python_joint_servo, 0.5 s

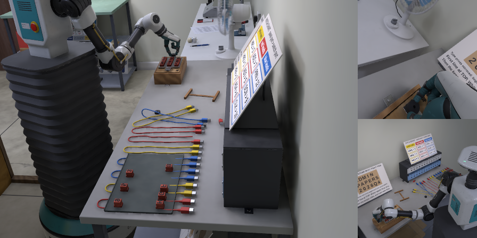R joints 21 3 96 -20 -87 37, 523 -311 928, 1 1 -100, 75 -66 0, 9, tips 16 31 124, 16 64 125, 7 45 63, -10 41 57, -21 41 51. Torso joints 403. Base. Camera -1095 -1350 1570, 74 47 -48, 51 -86 -7
arm.servo_j([0.368, 0.047, 1.668, -0.356, -1.512, 0.654])
arm.gripper.move(0.009)
arm.move_thumb(0.016, 0.031, 0.124)
arm.move_index(0.016, 0.064, 0.125)
arm.move_middle(0.007, 0.045, 0.063)
arm.move_ring(-0.010, 0.041, 0.057)
arm.move_little(-0.021, 0.041, 0.051)
torso.move(0.403)
base.move(0.000, 0.000, 0.000)

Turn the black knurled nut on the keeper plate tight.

arm.servo_j([0.618, -0.053, 1.213, -0.716, -1.849, 1.526])
arm.gripper.move(0.000)
arm.move_thumb(0.017, 0.044, 0.120)
arm.move_index(0.017, 0.051, 0.122)
arm.move_ring(-0.010, 0.042, 0.056)
arm.move_little(-0.021, 0.042, 0.051)
